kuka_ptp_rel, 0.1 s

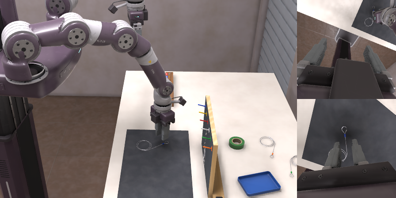R joints -30 86 8 59 0 28 165, 467 46 57, 0 -1 -100, 71 -70 0, 28. L joints 1 3 21 123 0 33 16, 343 195 398, 0 0 -100, 30 -95 0, 94. Torso joints 918. Camera 593 -1222 1034, -12 84 -54, 99 14 0

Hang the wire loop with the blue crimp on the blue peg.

R: PTP_REL {A1 -0.04, A2 2.59, A3 -0.71, A4 -2.54, A5 0.18, A6 0.86, A7 0.99}
